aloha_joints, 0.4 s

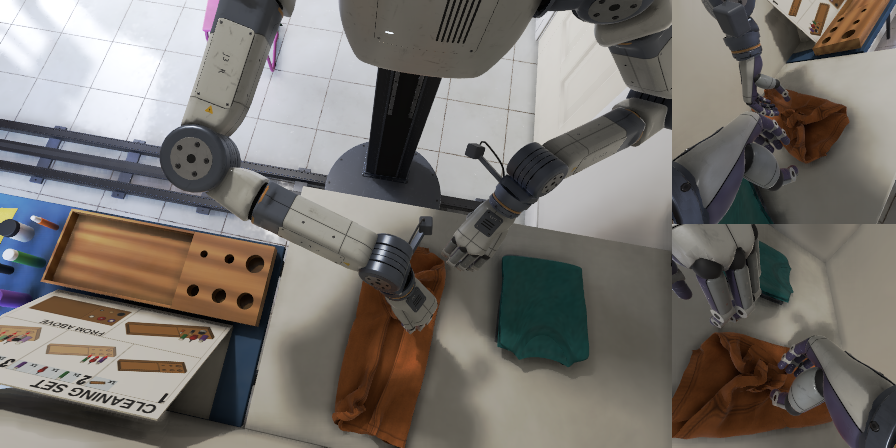R joints 67 16 -95 90 59 -54 18, 483 65 85, -8 -17 -98, 46 87 -19, 34, tips 15 23 124, 21 71 126, 4 71 125, -12 72 121, -27 73 110. L joints -9 47 -31 137 16 -59 25, 358 151 107, 8 -5 -100, -86 50 -10, 34, tips 15 -22 124, 21 -71 125, 4 -71 125, -13 -72 122, -28 -73 109. Torso joints 780. Base. Camera 601 -39 893, -29 -8 -95, -19 98 -2
[-0.152, 0.817, -0.538, 2.386, 0.286, -1.033, 0.433, 0.36, 0.015, -0.022, 0.124, 0.021, -0.071, 0.125, 0.004, -0.071, 0.125, -0.013, -0.072, 0.122, -0.028, -0.073, 0.109, 1.161, 0.280, -1.660, 1.563, 1.026, -0.939, 0.310, 0.35, 0.015, 0.023, 0.124, 0.021, 0.071, 0.126, 0.004, 0.071, 0.125, -0.012, 0.072, 0.121, -0.027, 0.073, 0.110, 0.780, 0.000, 0.000, 0.000]

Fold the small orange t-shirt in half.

[-0.171, 0.755, -0.550, 2.378, 0.198, -1.050, 0.461, 0.36, 0.015, -0.022, 0.124, 0.021, -0.071, 0.125, 0.004, -0.072, 0.125, -0.013, -0.072, 0.122, -0.028, -0.074, 0.109, 1.035, 0.523, -1.607, 1.952, 0.609, -1.017, 0.792, 0.35, 0.015, 0.022, 0.124, 0.021, 0.071, 0.125, 0.004, 0.071, 0.125, -0.012, 0.072, 0.121, -0.027, 0.074, 0.110, 0.780, 0.000, 0.000, 0.000]
